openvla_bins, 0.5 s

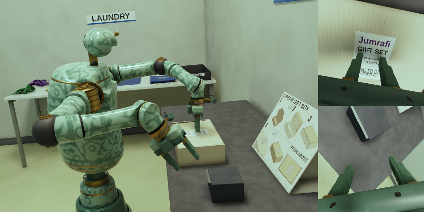R 88 179 1011, 63 74 23, 75 -52 -41, 71. L 185 107 1499, 5 96 26, -3 26 -96, 33. Base. Camera 638, -8 -96 -27

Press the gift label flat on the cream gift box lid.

128 128 128 128 128 128 165 112 138 131 128 128 128 77 128 128 128
